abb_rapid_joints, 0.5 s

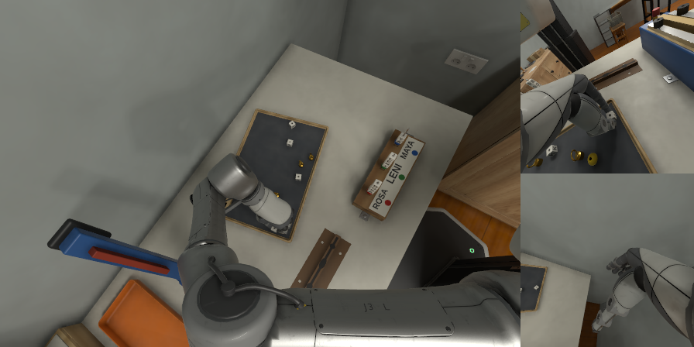R joints 108 49 -65 87 -100 92 -118, 624 -40 461, 0 0 -100, 100 0 0, 104, tips 9 -10 133, 25 112 135, 7 113 135, -11 113 131. L joints 79 72 -116 84 -53 79 37, 455 411 34, -6 12 -99, 91 42 0, 4, tips 16 -35 134, 17 -63 136, 7 -47 74, -10 -44 65. Torso joints 707. Camera 331 442 778, 34 -12 -93, -63 -77 -13
T_ROB_R: MoveAbsJ [107.6,48.6,-64.6,87.3,-100.0,92.2,-118.5], vmax, fine, tool0;
T_ROB_R: g_MoveTo 103.7;
T_ROB_R: Set_thumb [8.8,-10.0,133.1];
T_ROB_R: Set_index [24.9,112.3,134.9];
T_ROB_R: Set_middle [6.5,112.7,135.3];
T_ROB_R: Set_ring [-11.4,113.1,131.3];
T_ROB_L: MoveAbsJ [79.0,71.5,-116.5,84.1,-53.0,79.4,37.5], vmax, fine, tool0;
T_ROB_L: g_MoveTo 3.6;
T_ROB_L: Set_thumb [16.0,-35.2,134.2];
T_ROB_L: Set_index [17.1,-63.0,135.8];
T_ROB_L: Set_middle [7.0,-47.1,73.8];
T_ROB_L: Set_ring [-10.5,-43.7,65.1];
Set_torso [707.1];

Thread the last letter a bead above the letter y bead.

T_ROB_R: MoveAbsJ [107.6,48.6,-64.6,87.3,-100.0,92.2,-118.6], vmax, fine, tool0;
T_ROB_L: MoveAbsJ [85.3,70.3,-114.8,93.8,-52.2,79.9,48.5], vmax, fine, tool0;
T_ROB_L: g_MoveTo 0.0;
T_ROB_L: Set_thumb [16.9,-43.1,132.1];
T_ROB_L: Set_index [18.2,-55.6,132.8];
T_ROB_L: Set_middle [7.0,-47.7,69.8];
T_ROB_L: Set_ring [-11.5,-45.5,61.5];
